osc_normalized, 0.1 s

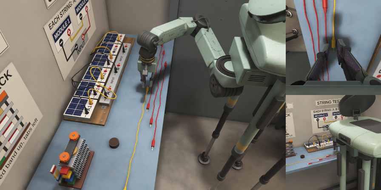R 572 -68 58, 0 0 -100, 100 -5 0, 20. Camera 499 699 806, 8 -67 -74, -99 -12 -1

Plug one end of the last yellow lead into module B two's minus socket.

[0.004, 0.013, -0.045, 0.000, 0.000, 0.000, 0.66]
